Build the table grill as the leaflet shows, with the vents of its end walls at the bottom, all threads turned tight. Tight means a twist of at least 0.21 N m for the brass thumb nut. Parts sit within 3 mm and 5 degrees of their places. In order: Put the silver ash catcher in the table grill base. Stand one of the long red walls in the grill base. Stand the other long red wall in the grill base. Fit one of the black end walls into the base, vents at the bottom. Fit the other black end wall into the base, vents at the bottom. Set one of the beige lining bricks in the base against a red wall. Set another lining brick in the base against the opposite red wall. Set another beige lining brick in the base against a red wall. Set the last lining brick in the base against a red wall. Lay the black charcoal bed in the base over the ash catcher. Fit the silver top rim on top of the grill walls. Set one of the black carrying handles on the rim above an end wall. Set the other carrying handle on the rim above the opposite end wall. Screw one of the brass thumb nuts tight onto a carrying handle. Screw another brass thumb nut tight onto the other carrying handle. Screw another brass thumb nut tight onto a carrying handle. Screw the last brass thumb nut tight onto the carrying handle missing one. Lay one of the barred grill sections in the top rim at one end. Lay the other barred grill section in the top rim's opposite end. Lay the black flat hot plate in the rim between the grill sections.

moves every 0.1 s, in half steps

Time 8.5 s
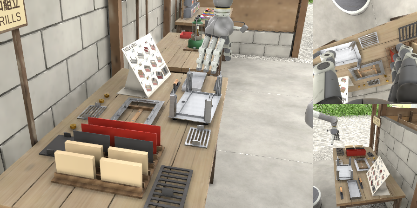C525 R564601559500600500439500420152t500408676i530590678m500590678r470590678e659510545

hold
B503500504
B513500514
B525501527
B537501540
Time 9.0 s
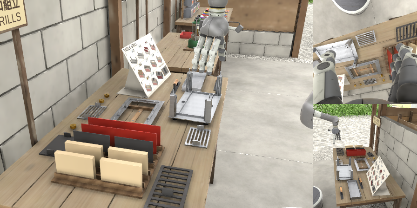C525 R556601556500600500444500417152t500408676i530590678m500590678r470590678e654510547

R496502499 B546502550
B554503559
B559504565
B562504567
B563504567
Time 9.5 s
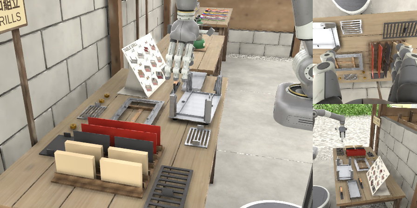C525 R526601537500600500466500406152t500408676i530590678m500590678r470590678e624510552

B561504564
B555503560
B548503551
B539502542
B528501529
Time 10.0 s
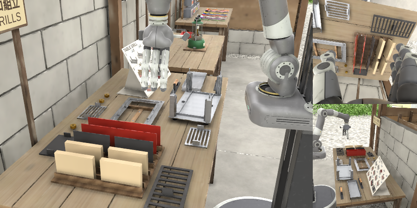C525 R504601516500600500485500401152t500408676i530590678m500590678r470590678e596510551

B516501517
R504498503
hold
hold
hold
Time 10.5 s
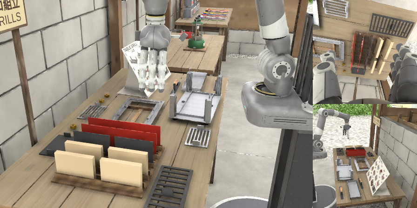C525 R502601515500600500487500401152t500408676i530590678m500590678r470590678e592510550

hold
hold
R507506521500504500500t500502500i500498500m500498500r500498500 B500500500
R514514547500506500500t500505500i500495500m500495500r500495500
R524522578500512500500
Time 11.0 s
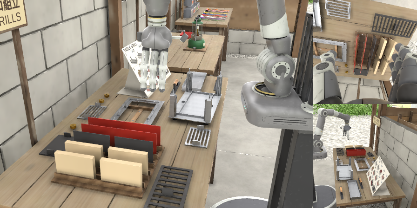C525 R504603522500600500484500401151t500411676i530586678m500586678r470586678e594509551

R529526599500516500500t500504500i500496500m500496500r500496500
R532530611500518500500t500503500i500496500m500496500r500496500
R533532615500522500500t500503500i500496500m500496500r500496500
R535532614500524500500t500503499
R535532614502524500500t500502501
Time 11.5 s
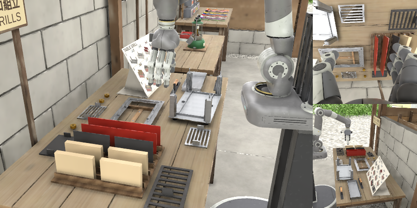C525 R513612553500600499464499407141t500416676i530581679m500581679r470581679e605507554

R535532612502524498500t500510503i500495501m500495501r500495501
R533532613500526498500t500502501i500499500m500499500r500499500
R533534615500528500500t500508502i500496501m500496501r500496501
R535534614502528500500t500496498i500502499m500502499r500502499
R535532612502530500500t500496498
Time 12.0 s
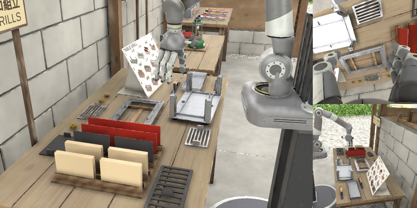C525 R523621585500600499441499419134t500421678i530578679m500578679r470578679e607507558

R533532613502530500500i500503499m500503499r500503499
R533532615502530500500
R535532614502530500500
R535532614502530500500
R533532615502530500500
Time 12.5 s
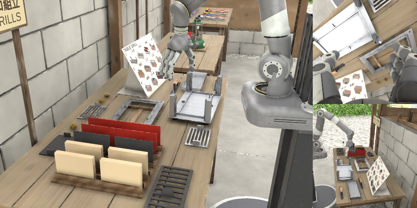C525 R532630616500600499420500440139t500418676i530580678m500580678r470580678e600508565

R533532615502532500500
R533532613502532500500
R535532612502530500500
R533532615502530500500
R533534615502530500500
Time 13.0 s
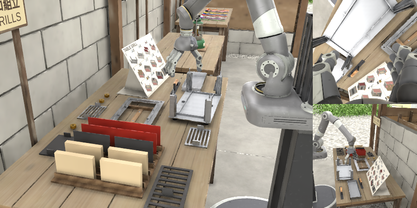C525 R541639648500600499406500467139t500417676i530580678m500580678r470580678e588514580

R533534615502530502500
R533532613502528502500
R535532612502528500500
R533532613502528500500
R531532613502526502500
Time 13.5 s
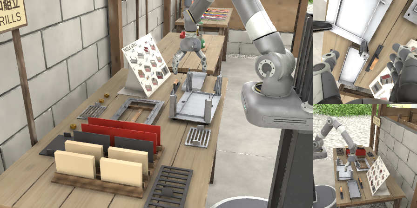C525 R550649680500600499400500494139t500417676i530580678m500580678r470580678e580526600

R533532615502524502500
R533532615502524500500
R531532615502524500500
R531534613502522502500
R532536609502520502500
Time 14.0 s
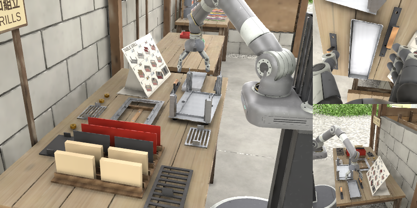C525 R560658712500600499401501516139t500417676i530580678m500580678r470580678e578546622

R529538601502516502500
R517538572502512502500
R509536541502508502500
R500520516
R499506504502502500500
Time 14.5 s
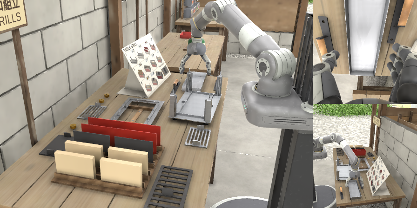C525 R564666726500600499403500525139t500417676i530580678m500580678r470580678e581564635

hold
hold
hold
hold
R500516500t500509500i500492500m500492500r500492500
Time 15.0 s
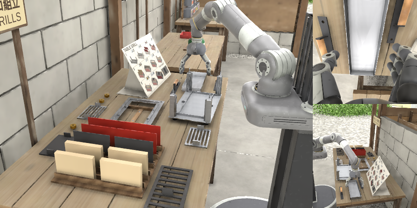C525 R564667726500600500403500525139t500418676i530580678m500580678r470580678e581564635

R500534500t500513500i500488500m500488500r500488500
R500546502i500488500m500488500r500488500
R500544500i500488500m500488500r500488500
R500536500t500504500i500488500m500488500r500488500
R500524500t500504499i500490500m500490500r500490500
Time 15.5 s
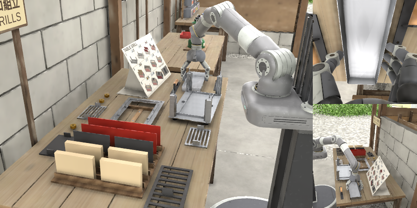C525 R564677726500600500403500525109t500429676i530562678m500561678r470561678e581569637

R500514498t500494499i500499500m500499500r500495500
Rt500509501i500496500m500496500r500496500
Rt500523501i500490500m500490500r500491500
R500500500t500535500i500485500m500484500r500486500
Rt500532500i500484500m500484500r500485500
Rt500536498i500479499m500478499r500480499
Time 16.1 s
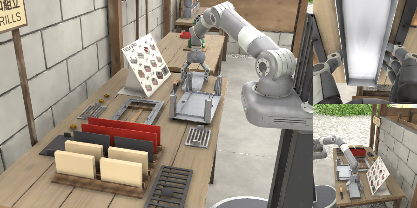C525 R564679726500600500403500525106t500431676i530560678m500560678r470560678e580570637

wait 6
Rt500534498i500480499m500479499
hold
hold
R500474500
R500444500502502500500t500533499i500481499m500480499r500482499
R500412500502502500500t500532499
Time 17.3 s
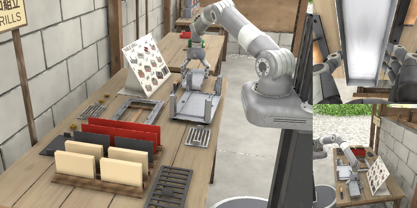C525 R564671726500600501403500526105t500430676i530560678m500559678r470559678e581566636

R500394498m500481499
R500388500
R500388500498502500500i500482499
R500388498e502472484
R497392494500502500500
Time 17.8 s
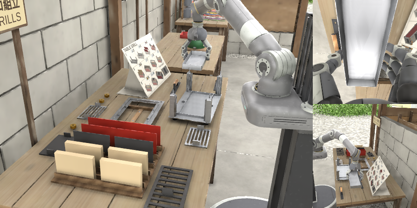C525 R564641726500600501404499527105t500430676i530560678m500559678r470559678e582555631

R486408470t500531500r500483500
R472426441498502498500
R461452418
R456476407500502500500
R455490403500502500500
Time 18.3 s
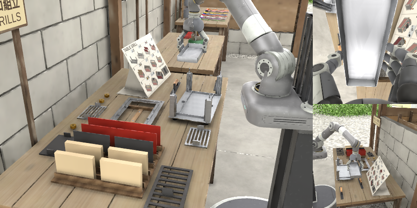C525 R555628707500600501404499529106t500430676i530560678m500559678r470559678e580538615

R455492403498502498500
R453494403498502498500
R453494403498502500500
R455492403498502500500
R455492403498502500500
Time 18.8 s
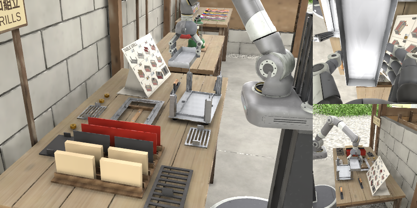C525 R542627680500600501405500531106t500430676i530560678m500559678r470559678e579525595

R455496403
R458500407
R466512428
R478520452498502500500
R489516477
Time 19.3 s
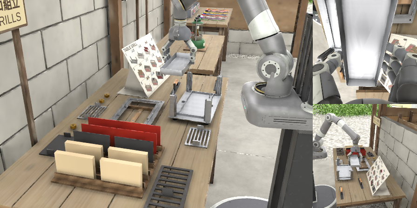C525 R533630660500600501405500532106t500430676i530560678m500559678r470559678e580519583

hold
hold
hold
R518496482498500498500
R539494459
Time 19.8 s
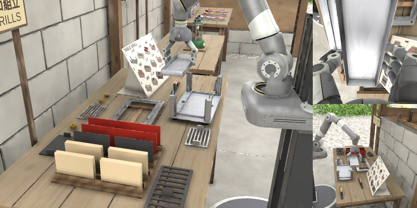C525 R536630657501600500405501532106t500430676i530560678m500559678r470559678e581518582

R559490440498500498500
R567494429496498497500
R566516431493498495500
R559542438493500493500
R542568454493500493500
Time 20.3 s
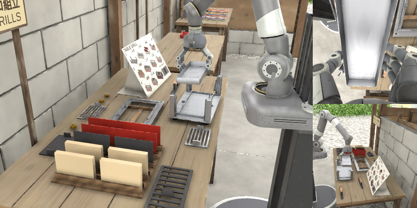C525 R553636640504600496405505531106t500430676i530560678m500559678r470559678e593511573

R528588470493500495500
R516600484493500495500
R509600491493500495500
R505584495
R502564498498500498500
